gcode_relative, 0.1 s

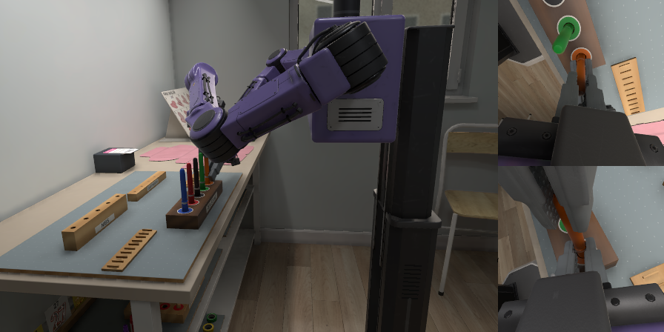R 423 -112 868, 22 79 -57, 96 -27 0, 14. L 426 -102 942, 0 0 -100, 83 -55 0, 12. Base. Camera 158 915 1183, 13 -96 -26, -99 -13 -3

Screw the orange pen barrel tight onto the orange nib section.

T1 G91 G1 X0.0 Y0.0 Z0.0 A0.0 B0.0 C0.0 S0.3
T2 G91 G1 X-0.1 Y-0.4 Z0.3 A0.0 B0.0 C0.0 S26.4
